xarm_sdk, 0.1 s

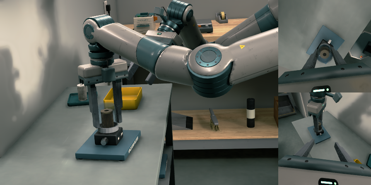R 647 -100 162, 57 46 -68, 62 -78 -1, 90. L 747 51 83, 0 0 -100, -90 -44 0, 57. Camera 675 1282 520, -2 -96 -28, -100 4 -7
right.set_servo_cartesian([647.1, -99.6, 161.6, -179.5, -47.4, 38.3])
right.set_gripper_position(598)
left.set_servo_cartesian([747.4, 51.1, 82.6, -179.9, -0.2, -63.9])
left.set_gripper_position(379)

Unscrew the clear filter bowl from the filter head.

right.set_servo_cartesian([647.3, -100.0, 161.5, -179.6, -47.3, 38.3])
left.set_servo_cartesian([748.0, 49.6, 82.4, -179.9, -0.2, -64.0])
left.set_gripper_position(478)
